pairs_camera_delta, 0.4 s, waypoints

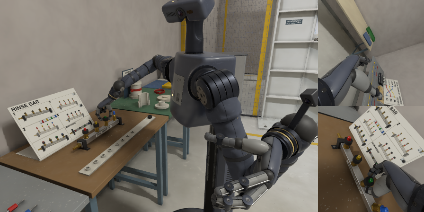R -339 76 1275, 3 95 32, -98 9 -17, 31, tips 15 23 125, 24 69 125, 7 69 125, -10 40 66, -21 39 59. L 99 98 355, -100 -4 4, 6 -63 78, 96, tips 15 12 123, 21 -106 124, 4 -106 125, -13 -107 122, -28 -104 102. Base. Camera 575, -3 -94 -33

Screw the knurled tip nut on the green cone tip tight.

R: position x=+0 y=+0 z=+0 rotation rx=+0.1 ry=+3.9 rz=+1.4 grip=-5 thumb thumb_x=+0 thumb_y=-1 thumb_z=+0 index index_x=+0 index_y=-6 index_z=+1 middle middle_x=+0 middle_y=-7 middle_z=+1 ring ring_x=+0 ring_y=+0 ring_z=+0 little little_x=+0 little_y=+0 little_z=+0 | L: position x=+0 y=+0 z=+0 | base forward=+0 left=+0 turn_left=+0.0
